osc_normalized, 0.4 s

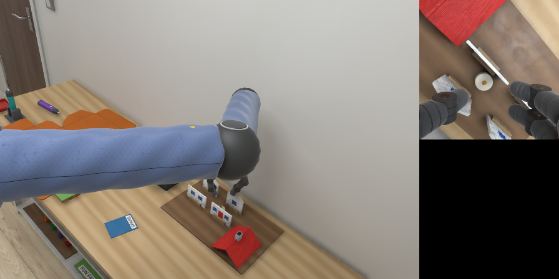R 794 -607 125, -11 7 -99, -34 93 10, 48, tips 0 -36 177, 15 34 178, -15 35 178. Camera -133 -790 1019, 78 22 -58, 33 -94 10

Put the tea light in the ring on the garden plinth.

[-0.002, -0.018, -0.074, -0.116, 0.059, -1.000, 0.36, 0.000, 0.000, 0.000, 0.000, 0.000, 0.000, 0.000, 0.000, 0.000]
